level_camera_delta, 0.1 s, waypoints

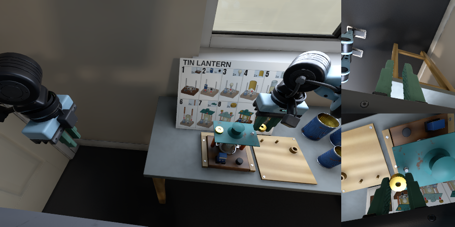R 295 407 287, -1 100 0, -99 -1 12, 25. L -273 376 222, -1 100 0, 3 0 100, 17. Base. Head 6 50. Camera 582, 0 77 64, 100 0 0

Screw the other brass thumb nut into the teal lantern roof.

R493500506500489500492 L500500500500500500500 B500500500 E498501
